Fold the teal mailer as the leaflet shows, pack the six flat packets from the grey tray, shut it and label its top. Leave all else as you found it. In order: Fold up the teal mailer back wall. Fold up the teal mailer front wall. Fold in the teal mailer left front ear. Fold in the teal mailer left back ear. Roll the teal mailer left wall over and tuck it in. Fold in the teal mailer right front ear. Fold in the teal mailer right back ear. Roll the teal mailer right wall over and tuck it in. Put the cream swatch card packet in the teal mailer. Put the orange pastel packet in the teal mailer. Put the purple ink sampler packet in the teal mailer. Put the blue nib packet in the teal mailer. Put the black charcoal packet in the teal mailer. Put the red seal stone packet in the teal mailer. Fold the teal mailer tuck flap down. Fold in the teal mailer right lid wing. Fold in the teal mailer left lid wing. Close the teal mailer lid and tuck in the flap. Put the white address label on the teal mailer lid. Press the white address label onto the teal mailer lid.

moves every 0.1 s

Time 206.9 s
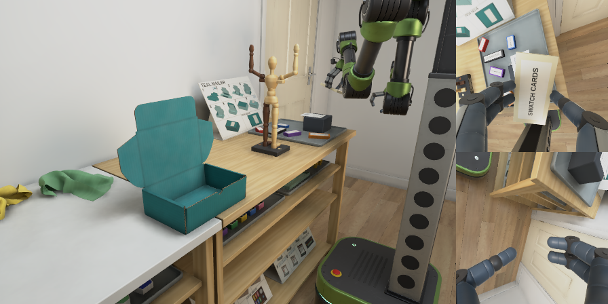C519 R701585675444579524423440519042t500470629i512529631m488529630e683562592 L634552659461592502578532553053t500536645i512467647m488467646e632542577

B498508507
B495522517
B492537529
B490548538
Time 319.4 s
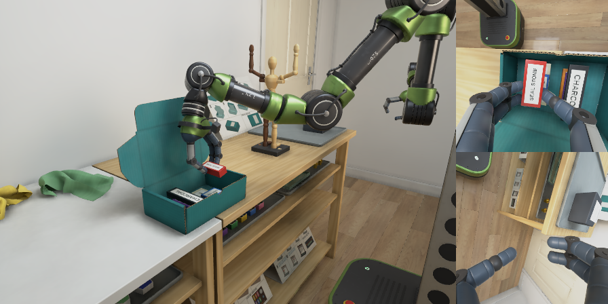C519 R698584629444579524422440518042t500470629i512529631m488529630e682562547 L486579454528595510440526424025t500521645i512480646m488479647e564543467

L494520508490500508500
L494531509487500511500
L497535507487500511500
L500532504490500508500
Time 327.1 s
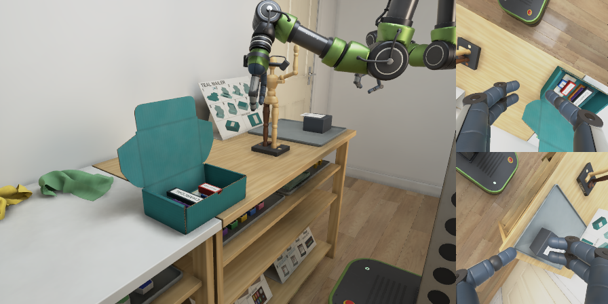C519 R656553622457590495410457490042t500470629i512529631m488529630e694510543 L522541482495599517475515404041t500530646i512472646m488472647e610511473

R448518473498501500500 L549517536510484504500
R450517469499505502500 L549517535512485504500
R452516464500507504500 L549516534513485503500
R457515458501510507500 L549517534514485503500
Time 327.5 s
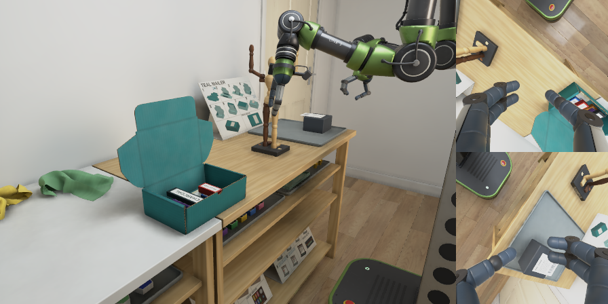C519 R638559612457590496410457494042t500470629i512529631m488529630e699510545 L538547495486595527491526404041t500530646i512472646m488472647e627512469

R462515453502511510500 L549517534515485502500
R470513448502512513500 L549517534516485500500
R477511444502512515500 L550517534516486499500
R486506441501511517500 L550518533516486498500
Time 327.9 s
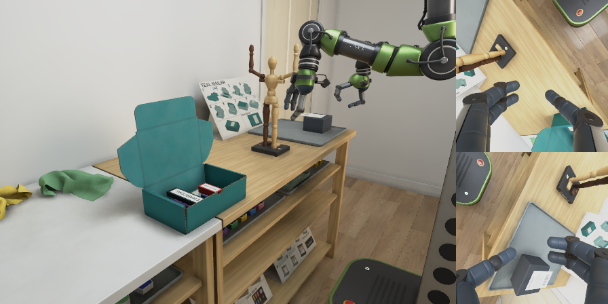C519 R627564596447584505416446503042t500470629i512529631m488529630e711508543 L555553507478589539508541409041t500530646i512472646m488472647e641510461

R494503443500510518500 L550519533516487498500
R499500459499507514500 L550519532517487497500
R501499478 L551520532517488496500
L551521531518489495500
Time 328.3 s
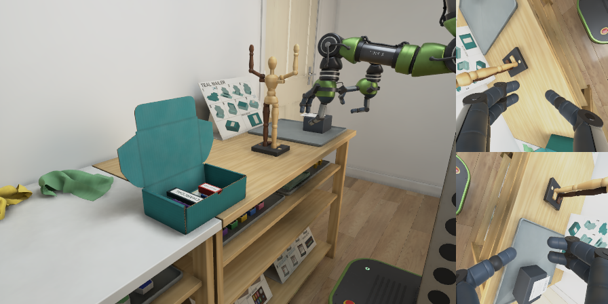C519 R625565581435575510425434510042t500470629i512529631m488529630e727502543 L569558516474583549520555419041t500530646i512472646m488472647e649506449

L547521528517490495500
L533515519513493496500
L518508510
hold
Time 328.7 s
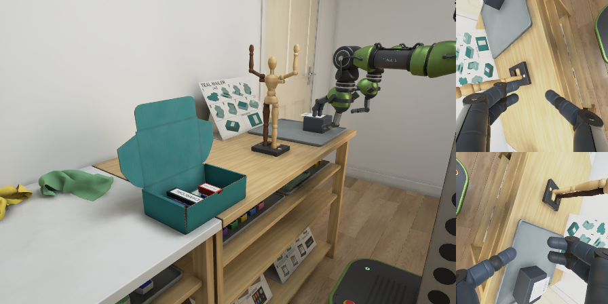C519 R625565580434574510426433511042t500470629i512529631m488529630e727502543 L584564525471575560532566432041t500530646i512472646m488472647e649502438

hold
hold
hold
hold
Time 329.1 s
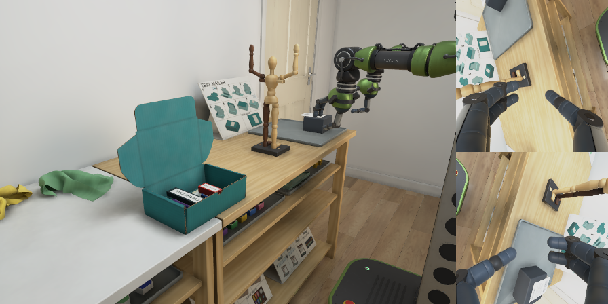C519 R625565580434574510427433511042t500470629i512529631m488529630e727502543 L584564526471574561532567433041t500530646i512472646m488472647e650502438

hold
L499500501
hold
L499500501
hold
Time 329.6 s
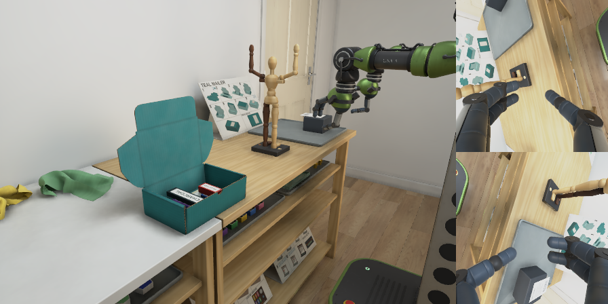C519 R625565580434574510426433511042t500470629i512529631m488529630e727502543 L584564526471574561532567433041t500530646i512472646m488472647e649502438

hold
hold
B500501500
B499505500
B499512500
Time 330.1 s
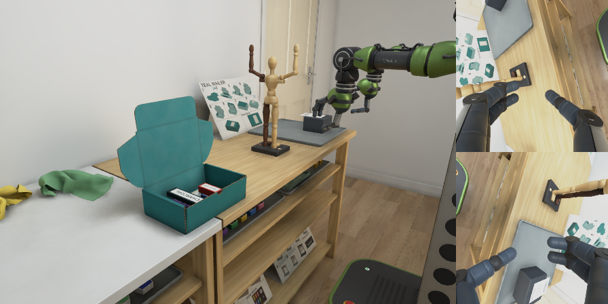C519 R624565580434574510427433511042t500470629i512529631m488529630e727502542 L584564525471574561532567433041t500530646i512472646m488472647e649502438

B498518499
B497524499
B496530499
B496536499
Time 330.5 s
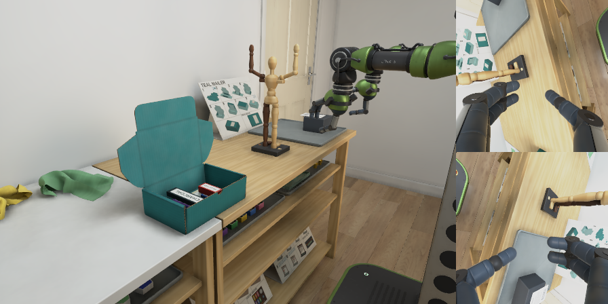C519 R619565570434574510427433511042t500470629i512529631m488529630e722502533 L578564515472574561532567433041t500530646i512472646m488472647e644502429

B495541499
B494546499
B494550499
B494554499
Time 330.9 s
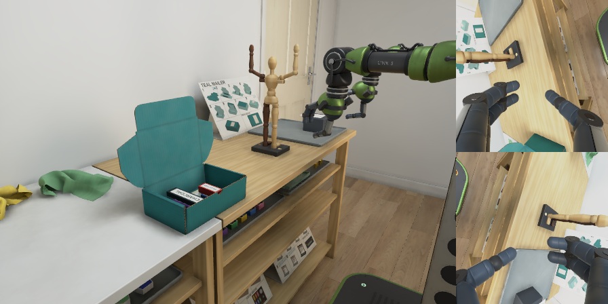C519 R609565552434574510427433511042t500470629i512529631m488529630e712502516 L568564498472574561531567433041t500530646i512472646m488472647e634502412

B493557498
B492561498
B492564498
B492566498
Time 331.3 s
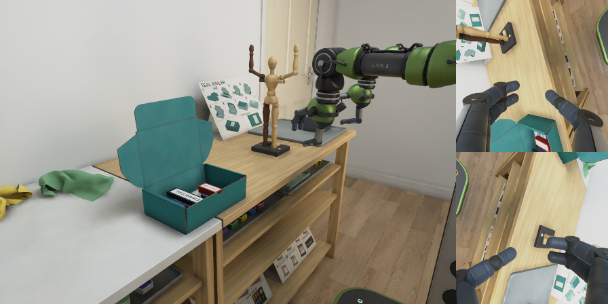C519 R596565529434574511427433512042t500470629i512529631m488529630e699502493 L554564475472574561531567433041t500530646i512472646m488472647e620502390

B492567498
B492568498
B492569498
B492569498
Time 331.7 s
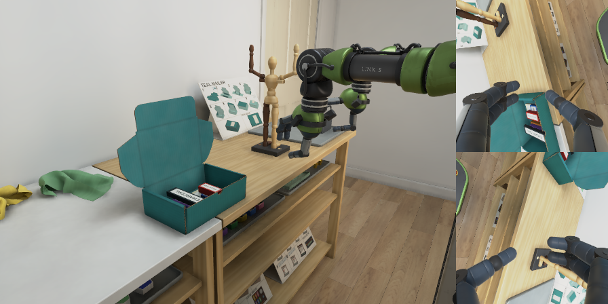C519 R581565503434574511427433512042t500470629i512529631m488529630e684502467 L539564450473574561531567433041t500530646i512472646m488472647e605502364

B492568498
B492567498
L500500500 B492565498
B492562499
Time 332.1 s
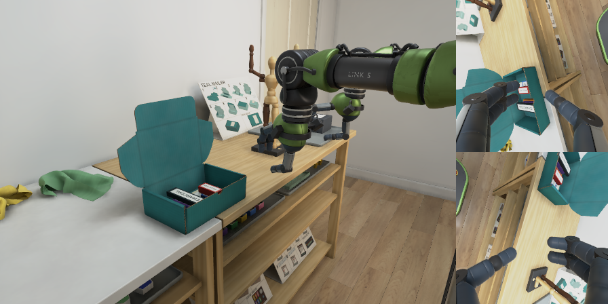C519 R566565478434574512427433513042t500470629i512529631m488529630e669502441 L524565425473574562530567432041t500530646i512472646m488472647e589502339

B493560499
B493557498
B494553498
B494548499
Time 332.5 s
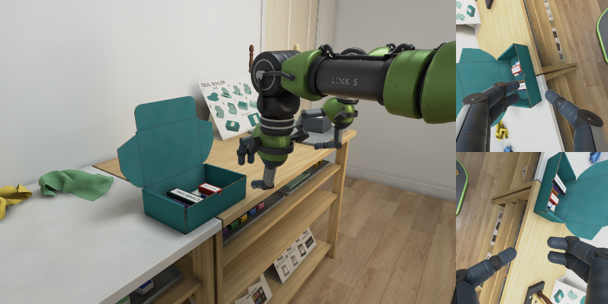C519 R554565458434574512427433513042t500470629i512529631m488529630e657502420 L511565404473574562530567432041t500530646i512472646m488472647e576502318

B495543499
B495538499
B496533499
B497528499
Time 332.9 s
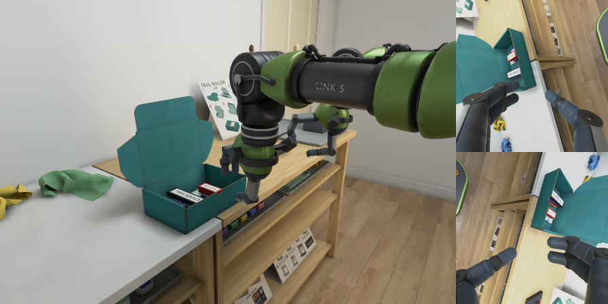C519 R546565444434574512427433513042t500470629i512529631m488529630e648502405 L503565391473574562530567432041t500530646i512472646m488472647e567502303

B498522499
B498516500
B498509500
hold
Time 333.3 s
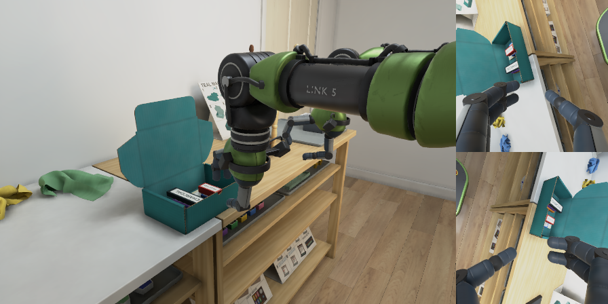C519 R542565439434574512427433513042t500470629i512529631m488529630e644502398 L500565386474574562530567432041t500530646i512472646m488472647e563502297

hold
hold
hold
hold
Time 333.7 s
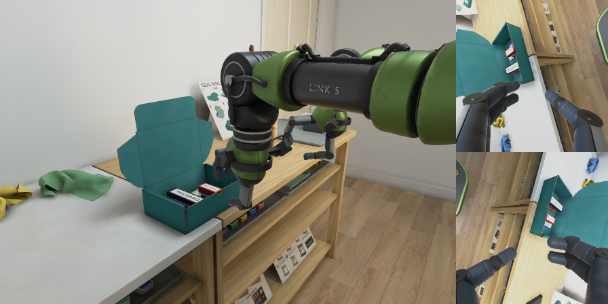C519 R543565440434574512427433513042t500470629i512529631m488529630e644502398 L501565387473574562530567432041t500530646i512472646m488472647e563502297

hold
hold
hold
hold
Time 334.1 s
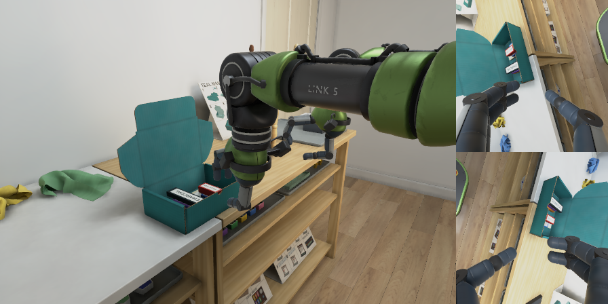C519 R543565439434574512427433513042t500470629i512529631m488529630e644502398 L500565386473574562530567432041t500530646i512472646m488472647e563502297

hold
Rt500497503i500502503m500502503
Rt500486512i500512511m500513511
Rt500470517i500529516m500529516
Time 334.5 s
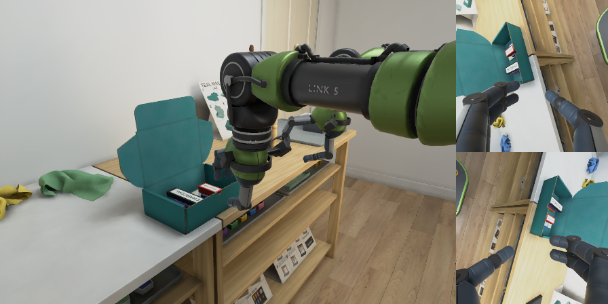C519 R543565440434574512427433513059t500461637i512537638m488537638e644502398 L500565387473574562530567432041t500530646i512472646m488472647e563502297

Rt500462512i500536512m500536512
Rt500473505i500530505m500530505
hold
Rt500493499i500507499m500507499
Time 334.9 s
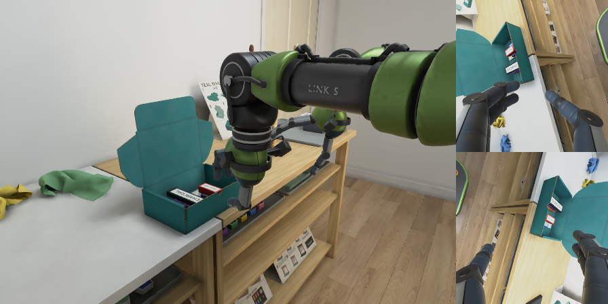C519 R543565440434574512427433513126t500428646i512573647m488573646e644502398 L500565386473574562530567432041t500530646i512472646m488472647e563502297

Rm500502500
Rt500498500i500499500m500499500 Lt500501500i500499501m500499500
R494503504500495499500t500510500i500491500m500490500 L495495510501499501500i500498501m500498500
R485507510501488497500t500512500i500488500m500488500 L487487525503497502500i500498500
R478510516501482496500t500511500i500489500m500489500 L480480539504494503500t500501500
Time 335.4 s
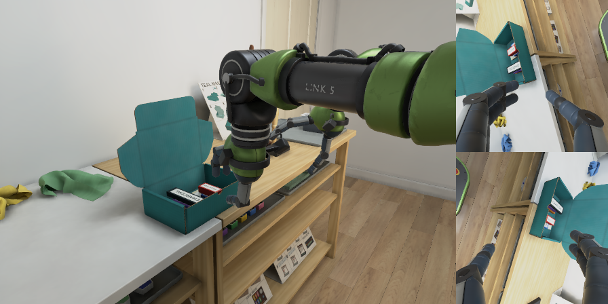C519 R541566441434575509426434509115t500433646i512565647m488565647e641503399 L499563389472573562530568433043t500530646i512471647m488470647e561503298

R474511519501478495500t500510500i500489500m500489500 L476477546505493503500
R474511520501477495500t500511500i500489500m500488500 L475476548504491503500
R475510520502477495500t500511500i500489500m500489500 L475476548505490504500
R476509520503477495500t500510500i500489500m500489500 L475476548504489504500
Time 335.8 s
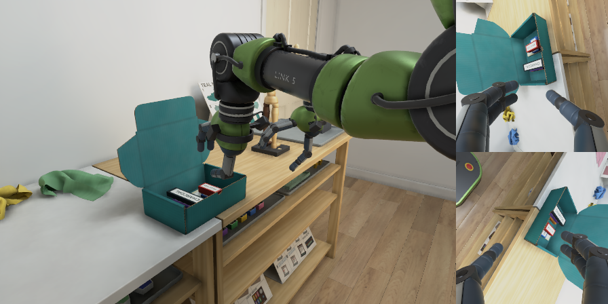C519 R532570447438578493422438488089t500446646i512552647m488551647e627509404 L490555405463569563533573440044t500531646i512470646m488470647e551508308

R477508519503477495500t500511500i500489500m500488500 L476475547504489504500
R477508519503477495500t500511500i500489500m500488500 L476475547504488503500
R476508519503478495500t500511500i500488500m500488500 L477475547504488502500
R476508520503478495500t500511500i500488500m500488500 L476475548504487502500
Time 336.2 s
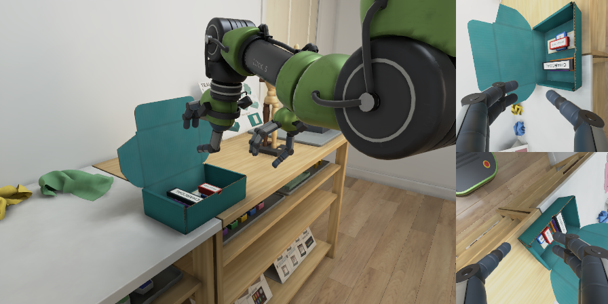C519 R525573453447582480425443465062t500459646i512539647m488538647e614512411 L481547421452564560538577448044t500531646i512470646m488470647e541512322

R475508520503478495500t500512500i500488500m500488500 L476475548503488502500
R474509522503477495500t500512500i500494500m500495500 L477475548503488501500
R472509523502477495500t500506500i500494500m500495500 L477474548502488501500
R471512524501478495500t500502499i500498499 L478474547501489500500
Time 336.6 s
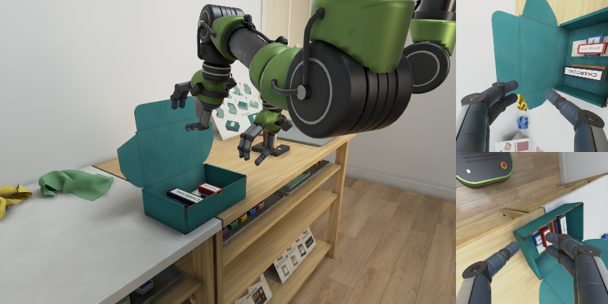C519 R517576459457585471433448447041t500471646i512529647m488529647e600512421 L474540436444562555543579456044t500531646i512470646m488470647e532512339

R469516524501479496500t500506498i500493499m500493499 L478473548500490499500
R473523519501483497500t500501500i500499500m500499500 L482478537500493498500
R481529511501489498500t500505499i500497499m500497499 L489486522500496499500
R490532503500495499500t500499500i500501500m500501500
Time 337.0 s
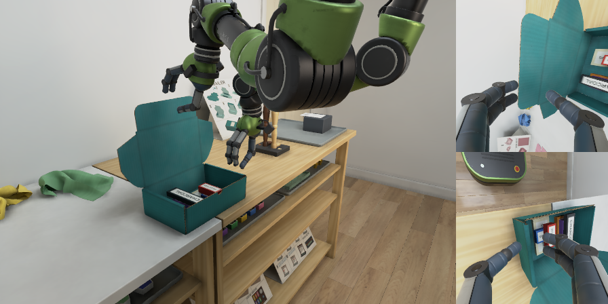C519 R506584467469587462445451432033t500475645i512525646m488524646e585509430 L466532452438562548549578461044t500531646i512470646m488470647e526508356

R496532497t500499500
R499524496i500501501
R500514496501500500500
hold
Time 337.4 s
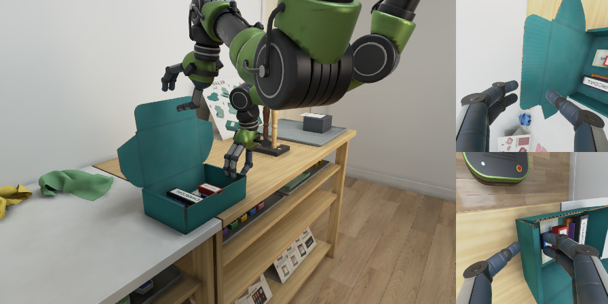C519 R505593466470587461446451431034t500474645i512525647m488525646e582508432 L466531452438562548549578462044t500531646i512470646m488470647e525508356

hold
R500500500
hold
hold
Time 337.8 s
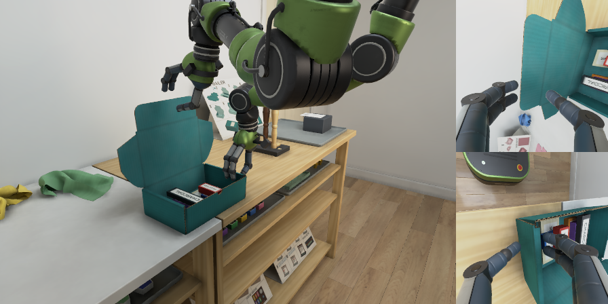C519 R505593467470588462446452431034t500474645i512525647m488525646e581508432 L466531452438562548549578461044t500531646i512470646m488470647e525508356

hold
L502499498
R501498499 L502499497
hold
